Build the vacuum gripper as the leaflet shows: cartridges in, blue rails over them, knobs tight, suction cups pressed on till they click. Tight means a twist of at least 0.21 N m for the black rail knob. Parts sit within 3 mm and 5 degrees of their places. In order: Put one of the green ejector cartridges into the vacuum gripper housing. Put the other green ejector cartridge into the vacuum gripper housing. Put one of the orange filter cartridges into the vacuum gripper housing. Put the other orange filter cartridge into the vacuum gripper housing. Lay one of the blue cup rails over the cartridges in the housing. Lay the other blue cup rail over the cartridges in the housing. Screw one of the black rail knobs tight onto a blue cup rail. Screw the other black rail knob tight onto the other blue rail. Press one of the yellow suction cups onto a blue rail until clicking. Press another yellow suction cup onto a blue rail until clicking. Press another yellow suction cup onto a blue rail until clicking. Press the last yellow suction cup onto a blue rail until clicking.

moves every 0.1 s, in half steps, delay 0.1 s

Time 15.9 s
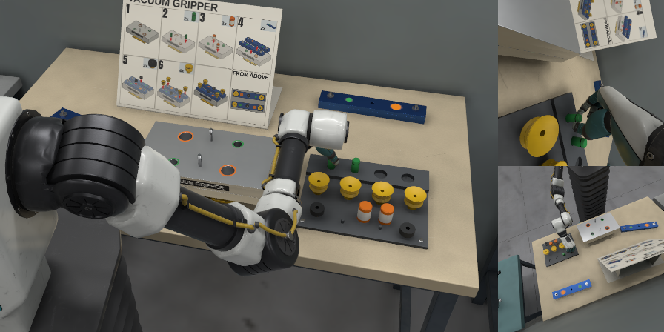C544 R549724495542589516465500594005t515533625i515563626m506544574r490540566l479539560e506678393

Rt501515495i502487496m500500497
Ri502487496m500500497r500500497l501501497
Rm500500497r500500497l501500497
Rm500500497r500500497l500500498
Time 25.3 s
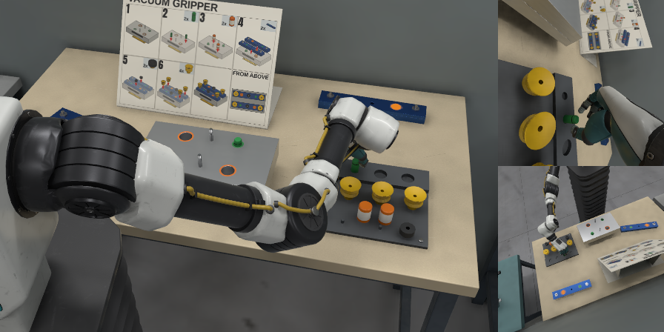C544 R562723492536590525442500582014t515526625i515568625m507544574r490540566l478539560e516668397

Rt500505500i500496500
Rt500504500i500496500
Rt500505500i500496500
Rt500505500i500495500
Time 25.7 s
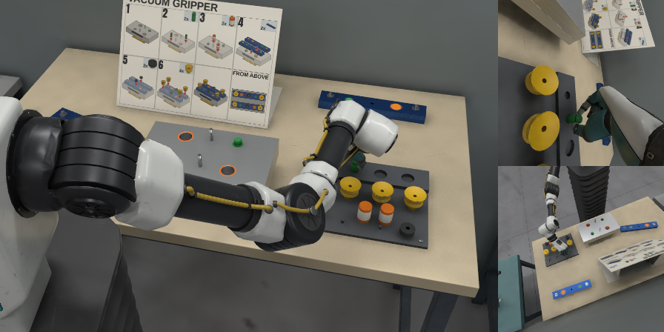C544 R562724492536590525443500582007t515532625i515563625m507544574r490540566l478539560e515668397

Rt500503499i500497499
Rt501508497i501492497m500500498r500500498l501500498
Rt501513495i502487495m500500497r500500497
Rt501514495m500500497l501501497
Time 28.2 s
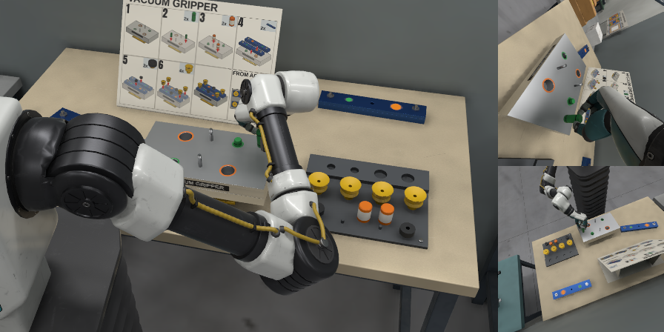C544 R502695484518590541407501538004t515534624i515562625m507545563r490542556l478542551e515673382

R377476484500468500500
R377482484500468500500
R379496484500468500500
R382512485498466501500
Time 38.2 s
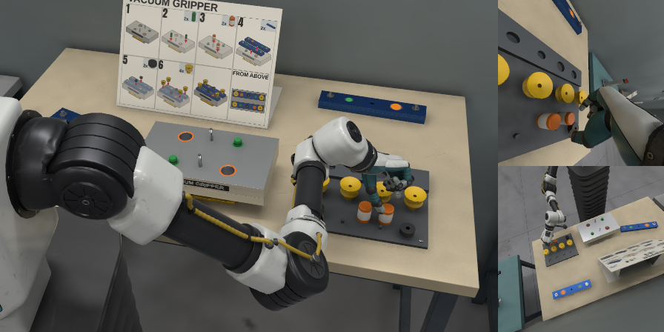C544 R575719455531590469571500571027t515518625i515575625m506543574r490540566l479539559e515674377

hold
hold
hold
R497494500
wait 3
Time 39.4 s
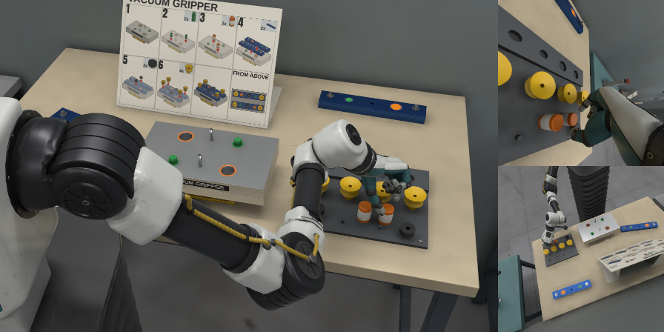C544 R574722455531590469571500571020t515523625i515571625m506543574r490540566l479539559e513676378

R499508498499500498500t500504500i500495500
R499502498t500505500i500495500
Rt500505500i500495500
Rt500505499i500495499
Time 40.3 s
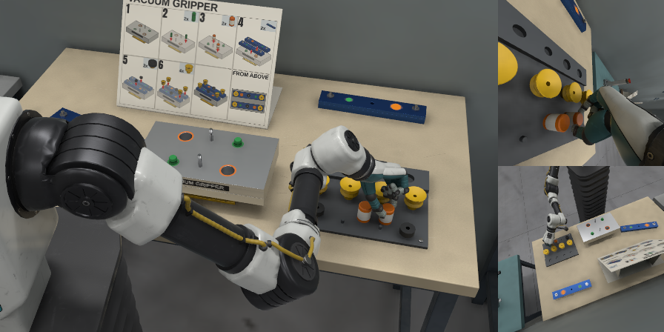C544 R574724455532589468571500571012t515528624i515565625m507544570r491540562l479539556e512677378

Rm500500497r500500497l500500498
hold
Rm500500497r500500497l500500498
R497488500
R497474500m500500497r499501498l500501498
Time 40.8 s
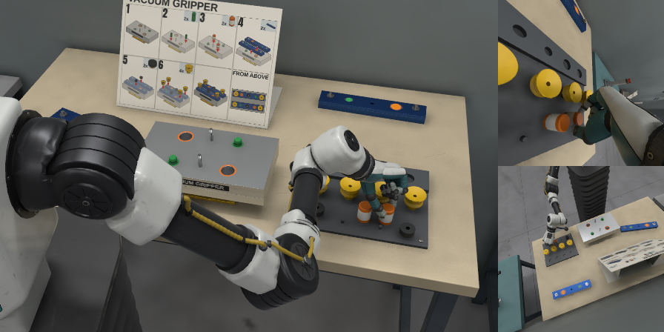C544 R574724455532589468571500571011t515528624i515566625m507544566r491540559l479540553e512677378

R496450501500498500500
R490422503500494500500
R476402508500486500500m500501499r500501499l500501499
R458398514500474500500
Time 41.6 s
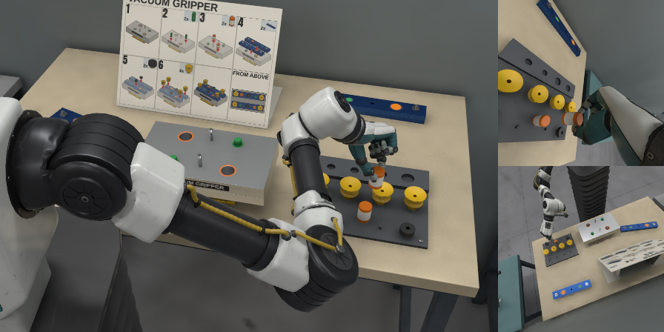C544 R563698460539589477551499586012t515528624i515566625m507545563r490542556l478541551e526662370

R431462525500458503500
R431468525501458502500
R434472526501460502500
R434474526500458500500
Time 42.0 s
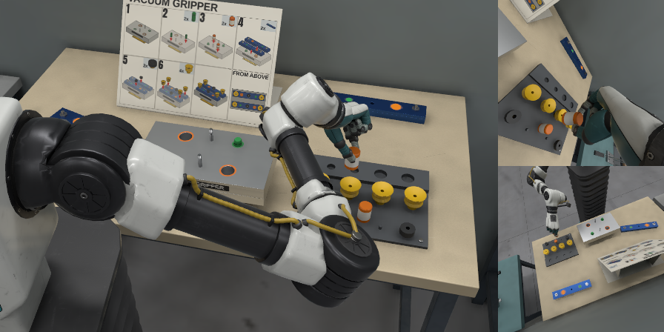C544 R550691465544589489525500597012t515528624i515566625m507545563r490542556l478541551e531654367

R434478526500458500500
R432482527500458500500
R432484527501460502500
R432486527501460502500
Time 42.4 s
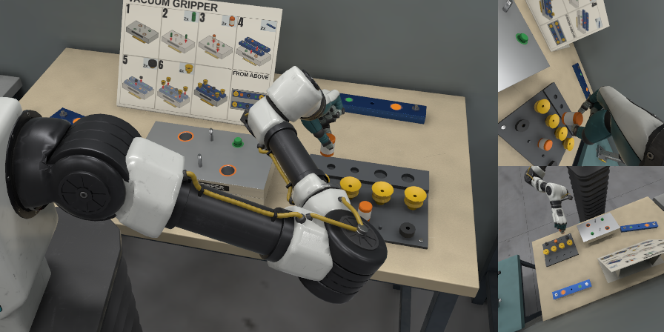C544 R536687471545589503494500600012t515528624i515566625m507545563r490542556l478541551e530655368

R435488527500460500500
R432490527500458500500
R434490526500458500500
R435492524500460500500
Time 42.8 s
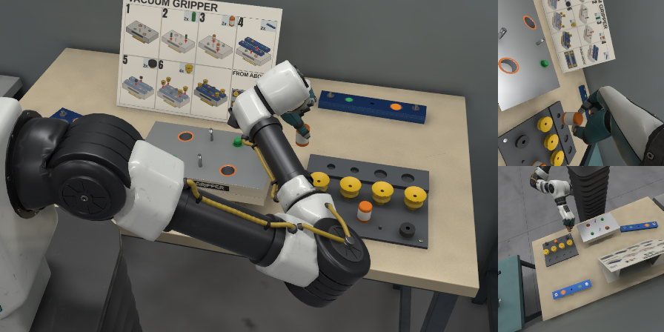C544 R525685476543589514470500595012t515528624i515566625m507545563r490542556l478541551e525663371

R435496527500460500500
R435498527500460500500
R435498527500458500500
R435498524500458500500
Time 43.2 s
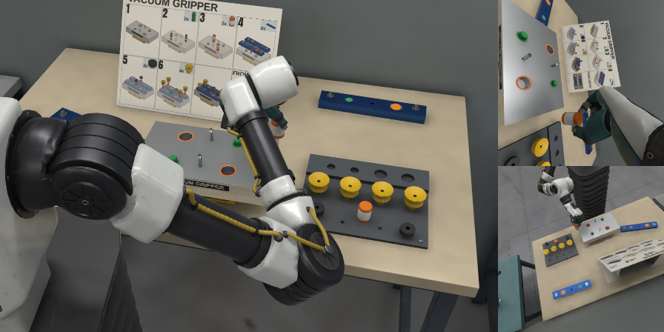C544 R513685481538589525445500584012t515528624i515566625m507545563r490542556l478541551e517672379

R435500524501458502500
R435502524500460500500
R435504524500460500500
R434504526500458500500
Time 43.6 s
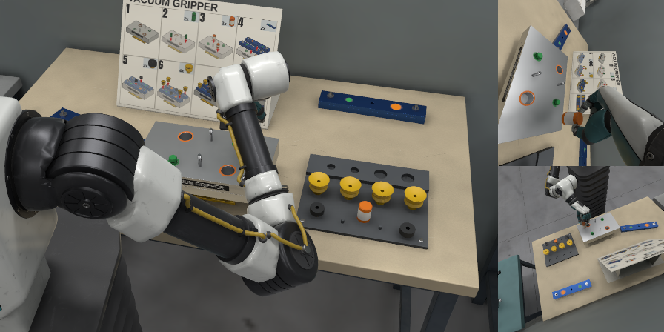C544 R499686487529589535422500563012t515528624i515566625m507545563r490542556l478541551e508679387

R435506527500458500500
R437508526500458500500
R435510524498460501500
R435512524498460501500
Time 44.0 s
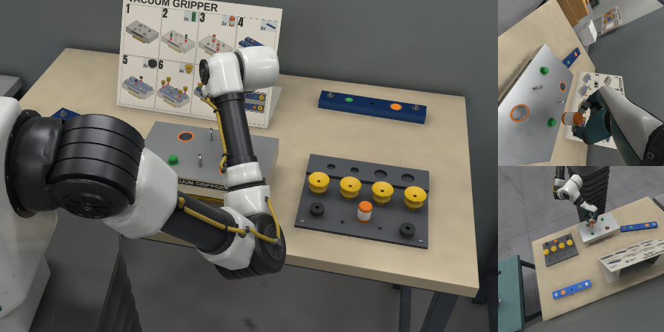C544 R488687492519589541409500542012t515528624i515566625m507545563r490542556l478541551e497682397

R437514526500460500500
R437518526500458500500
R437522526500458500500
R435528524500460500500
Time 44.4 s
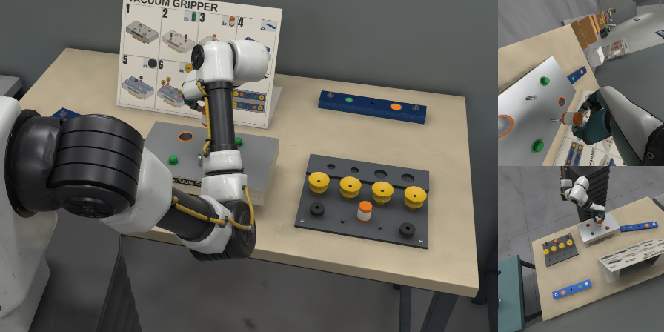C544 R476691497507589544401500515012t515528624i515566625m507545563r490542556l478541551e486683408

R443536521500464500500
R455544517500472500500
R473538511500482500500
R488522501
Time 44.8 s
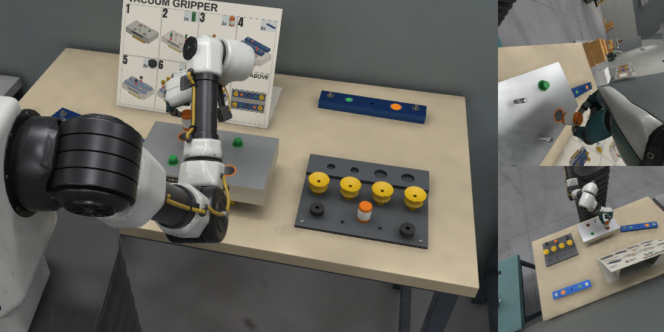C544 R465699501497590544400500493012t515528624i515566625m507545563r490542556l478541551e477683413

R496506498
hold
R499498498
hold
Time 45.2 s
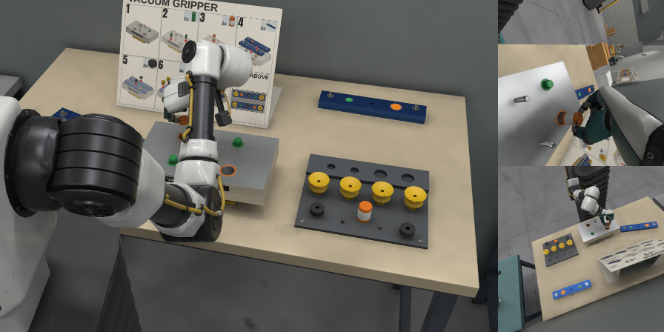C544 R465701501496589545400500491012t515528624i515566625m507545563r490542556l478541551e476683413

hold
hold
R498500497
R498506497
R498510497
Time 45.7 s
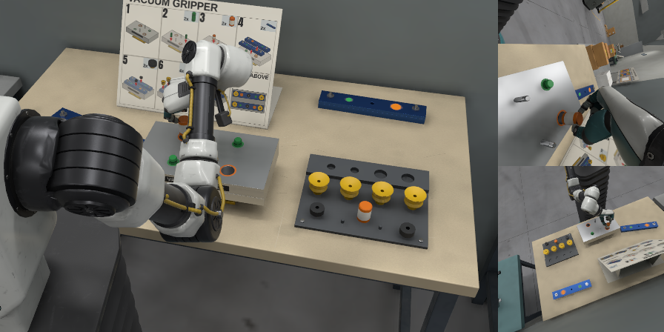C544 R465702501496589545400500491012t515528624i515566625m507545563r490542556l478541551e476684413

R498510497
R498508497
R498510497
R499510498
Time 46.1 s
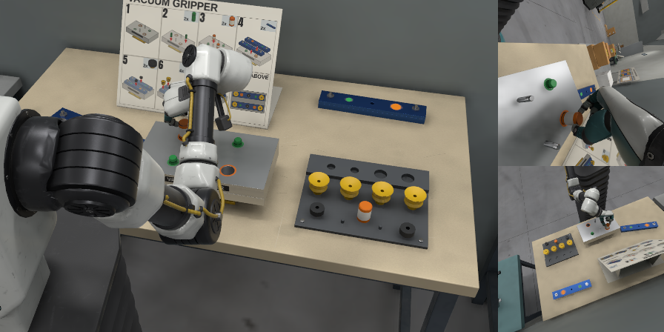C544 R465704501496589545400500491012t515528624i515566625m507545563r490542556l478541551e476684412

R499510498
R497508500
R496510498
R498510497
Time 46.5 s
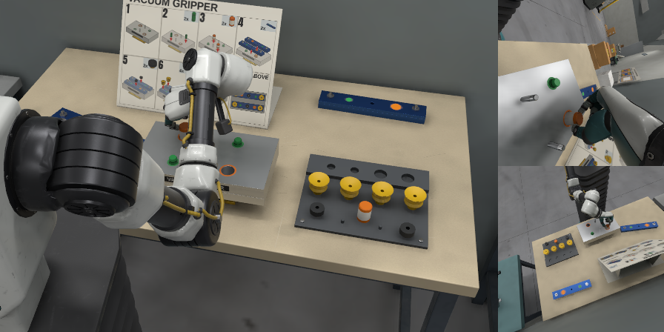C544 R465707501496589545400500491012t515528624i515566625m507545563r490542556l478541551e476685411

R499510498
R499508498
R499508498
R498508497
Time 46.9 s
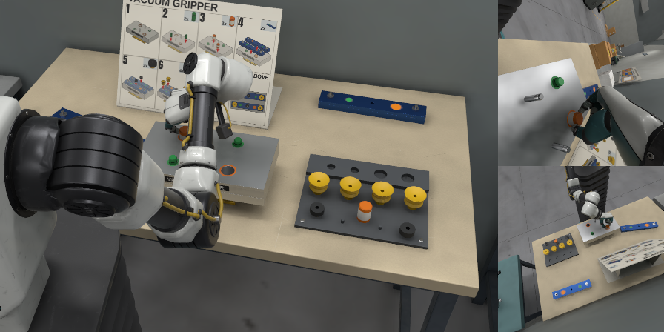C544 R465709501496589545400500491012t515528624i515566625m507545563r490542556l478541551e475685411

R499510498
R497508500
R499504498
R499496498
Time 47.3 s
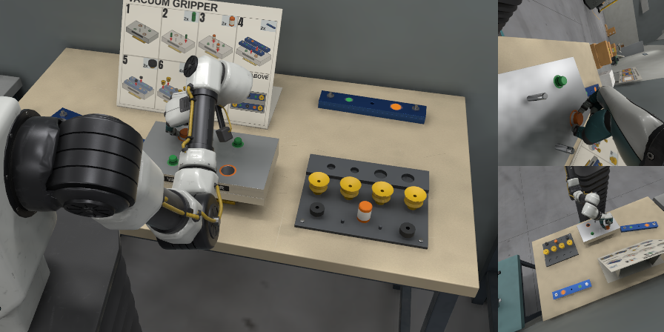C544 R465711501496589545400500491012t514528624i515566625m507545563r490542556l478541551e475685411

R499496498500500500500
hold
hold
hold
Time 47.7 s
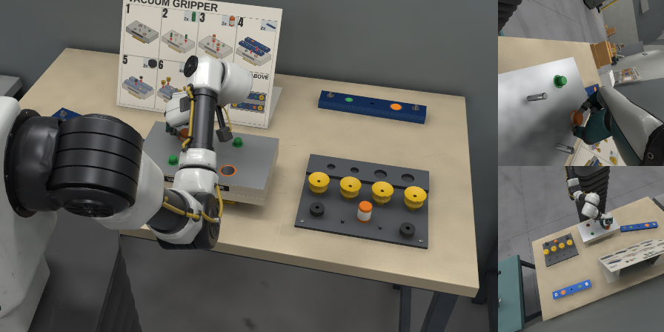C544 R465711501496589545400500491012t515528624i515566625m507545563r490542556l478541551e475685410

hold
Rt501509498i501490498r500501500
Rt500502500i500498500r500501500
Rt500498500i500501500r500499500
Rt500497500i500503500r500499500
Rt500494500i500506500m500500501r500499501l500500501
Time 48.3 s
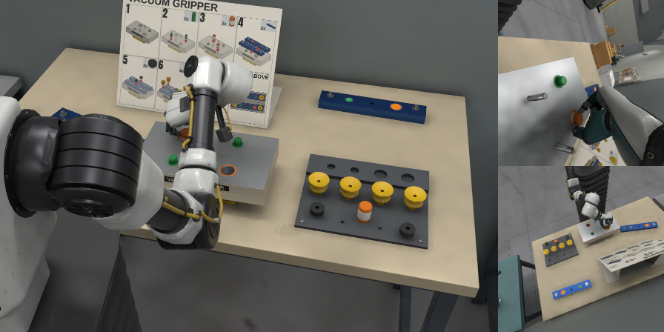C544 R465711501496589545400500491015t514526624i515567625m507545563r490542556l478541551e475685410

Rt500494500i500506500m500499505r500498503
Ri500504500m500500506r500499506l501498505
Rt501498500m500500506r500499504l500499503
Rm499500506r500500503l501498504
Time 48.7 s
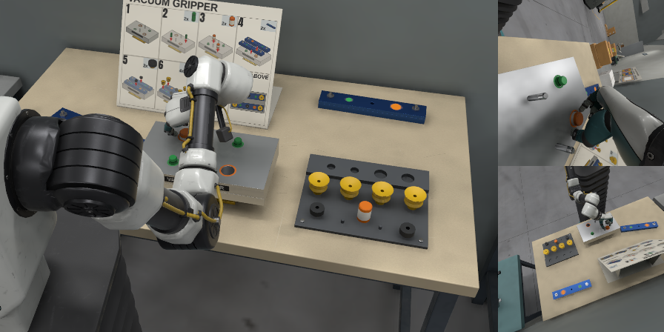C544 R465711501496589545400500491023t514520624i515573625m507544568r490540561l479540555e475685410

Rr500500502l501498503
R496492498r500500502l501499503
R496476498m500500502r500500502
R502456496t500498500i500502500m500500501r500500502
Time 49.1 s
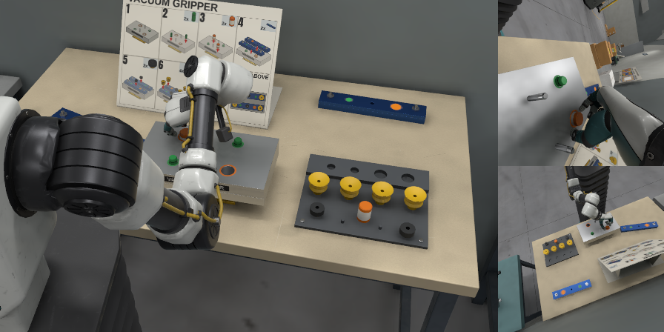C544 R465710501496589545400500491024t515520624i515574626m506544573r490540564l479538558e475685411

R520436490r500500502l500500501
R541432478t500498500
R570442466500502500500
R590464456
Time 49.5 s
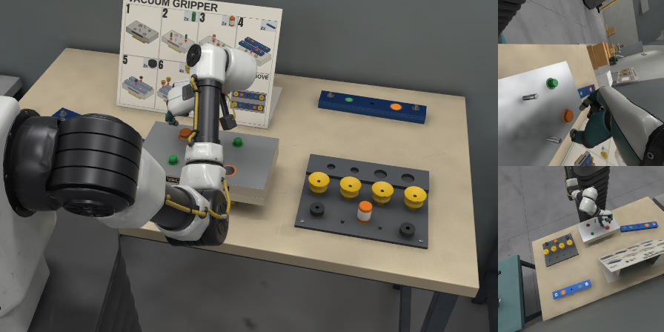C544 R470699499496589545400500492026t515518624i515576626m506544574r490540566l479539559e485682409

R601480450498502501500
R601492450497502500500
R601500450
R601506450500502500500
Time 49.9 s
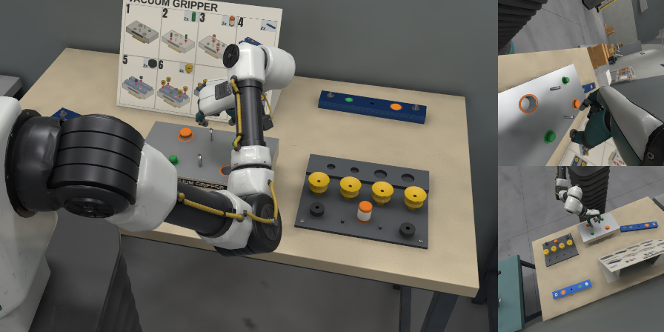C544 R490696490497590544400500493027t515518624i515576626m506544574r490540566l479539559e507675398

R603510451500504500500
R602512452
R600516453497502500500
R599518452497502500500
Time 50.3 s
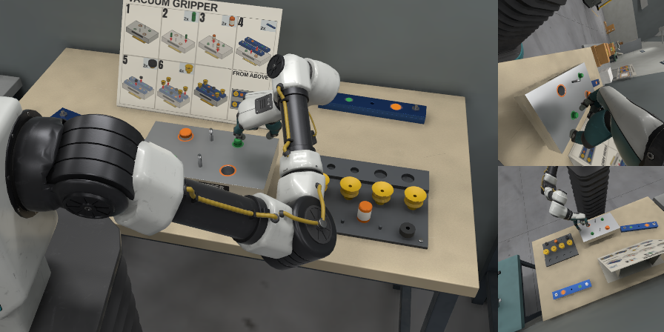C544 R510699480498590544400500495027t515518624i515576626m506544574r490540566l479539559e523663385

R599522452
R602524452499504498500
R602526452
R599526452
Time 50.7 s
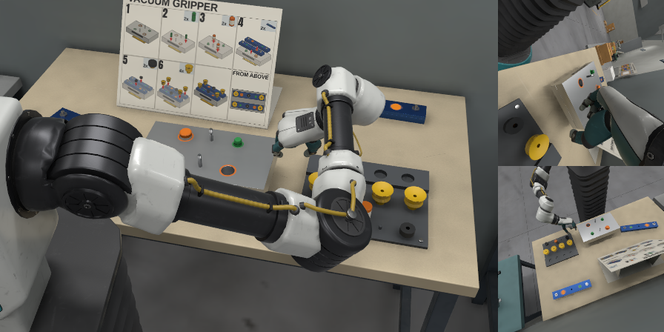C544 R530704471499590543400500497027t515518624i515576626m506544574r490540566l479539559e531653379

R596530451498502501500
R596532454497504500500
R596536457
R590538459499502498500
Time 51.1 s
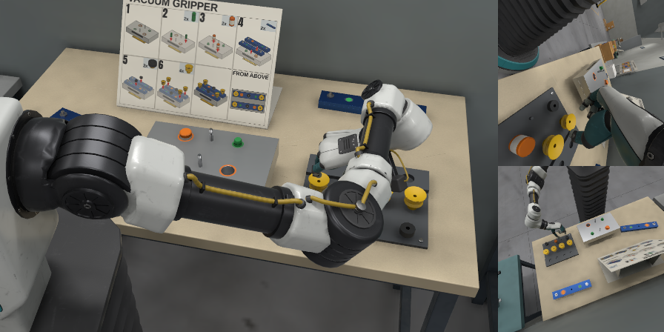C544 R550710462499591542400500499027t515518624i515576626m506544574r490540566l479539559e531651381

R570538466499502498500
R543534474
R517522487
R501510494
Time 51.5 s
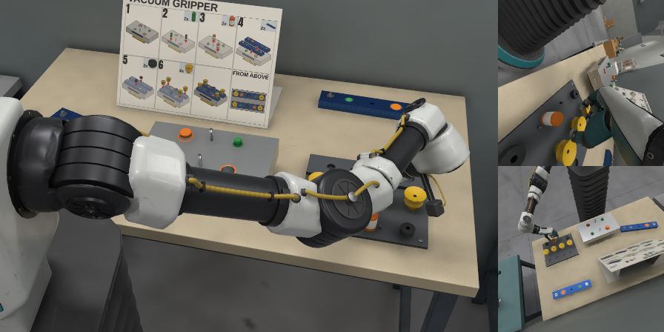C544 R563718456499591542400499500027t515518624i515576626m506544574r490540566l479539559e529653390

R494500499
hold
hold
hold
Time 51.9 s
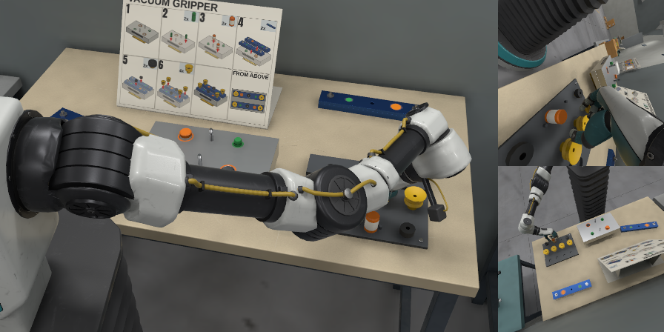C544 R563719456500591542400500500027t515518624i515576626m506544574r490540566l479539559e528653391

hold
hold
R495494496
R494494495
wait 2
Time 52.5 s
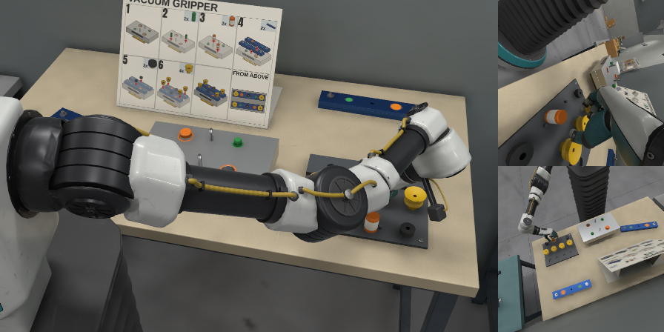C544 R563719456500591542400500500027t515518624i515576626m506544574r490540566l479539559e528653390

hold
R495482494493504500500
R497472490486510498500
R499470483476516495500
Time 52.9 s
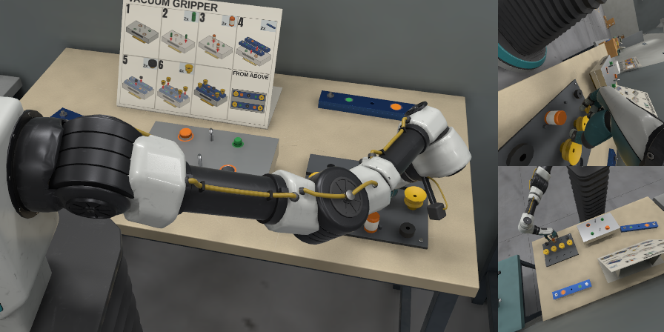C544 R563717455501593538400500503027t515518624i515576626m506544574r490540566l479539559e529652388

R502480476470520493500
R502488476467524493500
R502492476468524492500
R503496478470526490500
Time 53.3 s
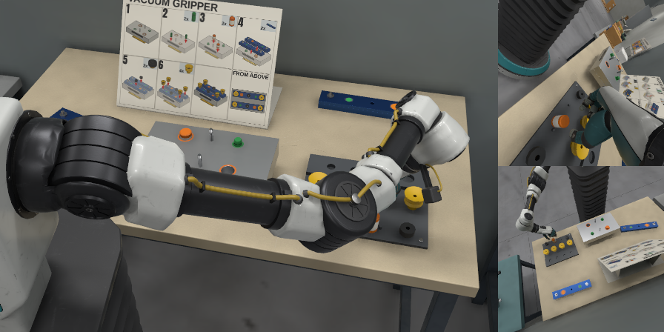C544 R564715450510598517402507517027t515518624i515576626m506544574r490540566l479539559e531651385

R503496478470526490500
R503496480471528489500
R503496480473528488500
R503496480475530487500
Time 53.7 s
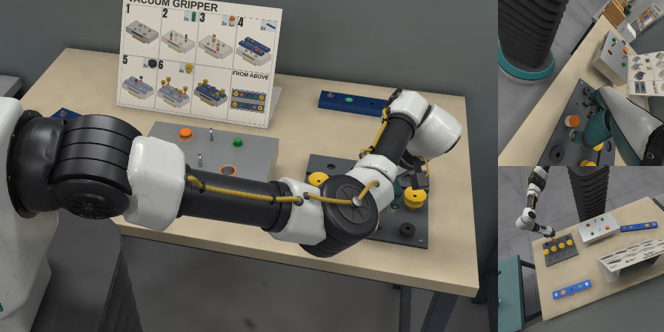C544 R566715446518598495407519532027t515518624i515576626m506544574r490540566l479539559e531652383

R504496482476530485500
R502496483478530484500
R502496486478530484500
R502496486479532483500
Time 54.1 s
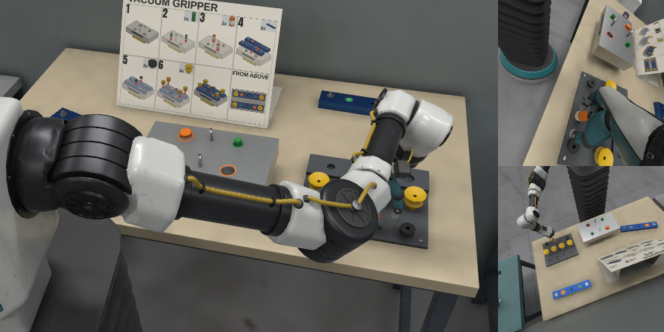C544 R568714442524594476418533546027t515518624i515576626m506544574r490540566l479539559e530653382

R501496489482532483500
R503496488484532482500
R501494489485532481500
R501494492487534480500
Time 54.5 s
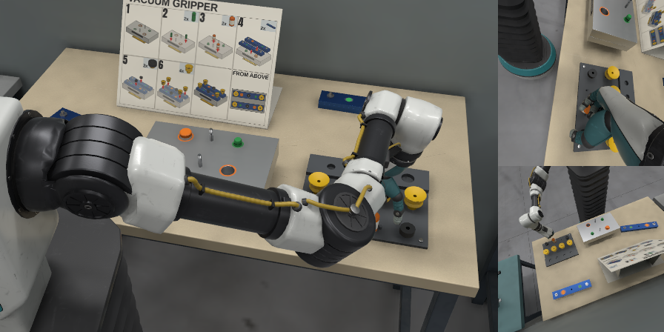C544 R569714439528587459434548557027t515518624i515576626m506544574r490540566l479539559e530654381

R500494493489534479500
R501494494490534480500
R499494496491534479500
R500494497494534479500
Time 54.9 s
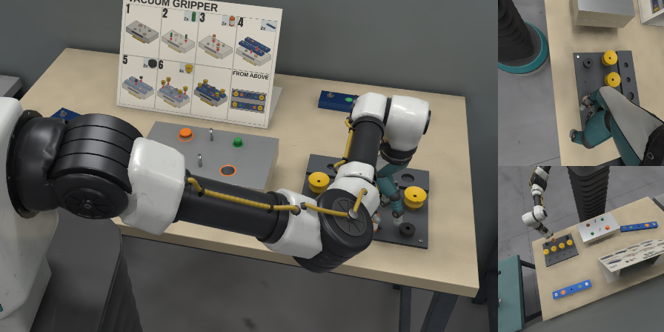C544 R569713437528580446456560567027t515518624i515576626m506544574r490540566l479539559e529656380

R499494498496532478500
R499494498497534477500
R498496501500534477500
R497496502503534478500
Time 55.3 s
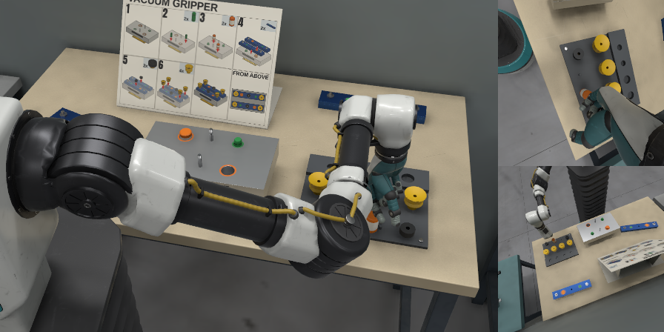C544 R570713437526575439482566573027t515518624i515576626m506544574r490540566l479539559e528658379

R498494504503532478500
R496494505505532476500
R496494505507532477500
R495494506510534477500
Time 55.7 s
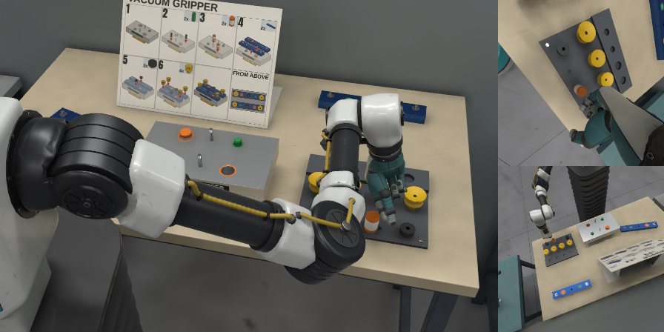C544 R569712438524573436508564576027t515518624i515576626m506544574r490540566l479539559e527661378

R496494508510532477500
R495496509513532477500
R496496511514530479500
R496494511516530478500
